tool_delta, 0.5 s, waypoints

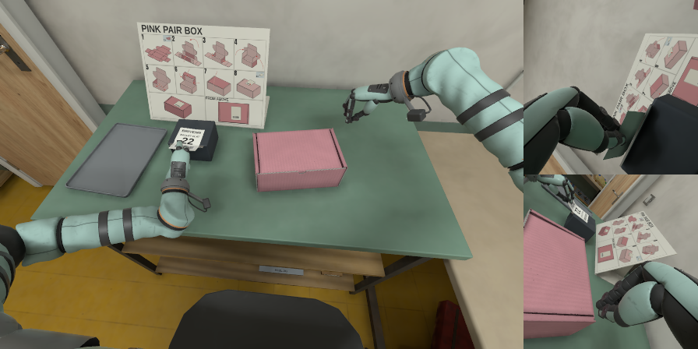R 224 387 451, -15 98 9, -83 -17 53, 0, tips 11 37 104, 18 42 105, 4 43 105. L -221 467 422, -25 42 87, -18 87 -47, 0, tips 13 -33 105, 17 -43 106, 4 -42 106. Base. Head 6 50. Camera 1408, -1 81 58, 100 1 0

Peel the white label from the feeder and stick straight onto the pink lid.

R501501499t501503499i499499499m500499499 L479469456514498494501t504471482i498520488m501512493 B500500500
